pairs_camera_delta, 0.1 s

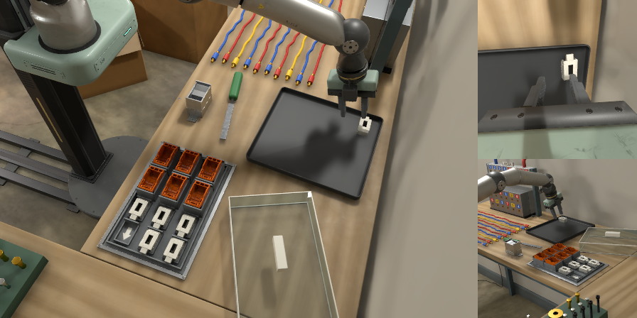R 294 -120 1014, 24 63 74, 91 12 -40, 41. Base. Camera 814, 2 -57 -82

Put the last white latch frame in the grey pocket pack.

position x=+0 y=+0 z=+0 | base forward=+4 left=+0 turn_left=+0.0
